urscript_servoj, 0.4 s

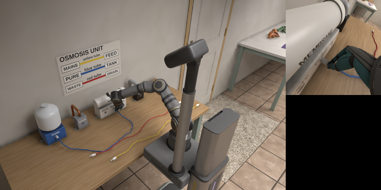R joints 20 61 56 82 96 -72 -25, 600 71 48, 37 24 -90, 0 -96 -26, 0, tips 12 32 105, 14 44 106, 5 38 53. Torso joints 557. Base. Camera -493 802 1074, 61 -56 -56, -66 -75 2
servoj([0.3578, 1.0694, 0.9860, 1.4270, 1.6818, -1.2602, -0.4302])
rq_move(255)
set_thumb([0.012, 0.032, 0.105])
set_index([0.014, 0.044, 0.106])
set_middle([0.005, 0.038, 0.053])
set_torso([0.557])
set_base([0.000, 0.000, 0.0000])

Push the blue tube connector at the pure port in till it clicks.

servoj([0.3716, 1.0548, 0.9878, 1.4598, 1.6758, -1.2474, -0.4104])
rq_move(246)
set_thumb([0.012, 0.026, 0.104])
set_index([0.013, 0.053, 0.105])
set_middle([0.005, 0.037, 0.060])
set_base([0.000, 0.000, 0.0001])
